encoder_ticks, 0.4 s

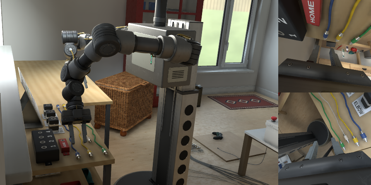R joints 67 57 -61 132 -83 13 103, 362 -244 130, -15 43 -89, 85 -41 -34, 44. L joints 101 -4 -141 84 -79 6 72, 560 251 72, 11 64 -76, -99 17 1, 35. Torso joints 659. Base. Camera 950 1274 601, -51 -81 -29, -85 52 7
2809,2699,1356,3549,1099,2198,3221,44,3197,2004,445,3006,1145,2114,2872,35,659,0,0,2048

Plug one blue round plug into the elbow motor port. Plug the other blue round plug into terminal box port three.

3045,2617,1046,3489,1092,2178,3149,37,3198,2004,445,3006,1145,2114,2872,35,659,0,0,2048
